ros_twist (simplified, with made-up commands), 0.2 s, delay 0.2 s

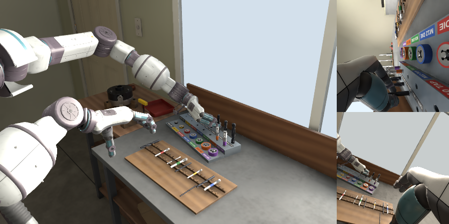R 578 162 282, 12 38 -92, 58 72 37, 119, tips 21 -14 152, 30 130 154, 6 130 154. L 699 707 82, 83 25 -49, -37 91 -17, 0, tips 21 -45 153, 24 -71 154, 9 -56 78. Base. Camera 1068 -556 790, -40 81 -44, 91 42 -5

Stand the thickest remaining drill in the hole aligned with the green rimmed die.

right_twist: {linear: {x: 0.000, y: 0.000, z: 0.000}, angular: {x: 0.00, y: 0.00, z: 0.00}}
right_gripper: {position: 0.119}
right_thumb: {thumb_x: 0.000, thumb_y: 0.000, thumb_z: 0.000}
right_index: {index_x: 0.000, index_y: 0.000, index_z: 0.000}
right_middle: {middle_x: 0.000, middle_y: 0.000, middle_z: 0.000}
left_twist: {linear: {x: 0.001, y: -0.001, z: -0.023}, angular: {x: 0.00, y: 0.00, z: 0.00}}
left_gripper: {position: 0.000}
left_thumb: {thumb_x: 0.000, thumb_y: 0.000, thumb_z: 0.000}
left_index: {index_x: 0.000, index_y: 0.000, index_z: 0.000}
left_middle: {middle_x: 0.000, middle_y: 0.000, middle_z: 0.000}
cmd_vel: {linear: {x: 0.000, y: 0.000}, angular: {z: 0.00}}
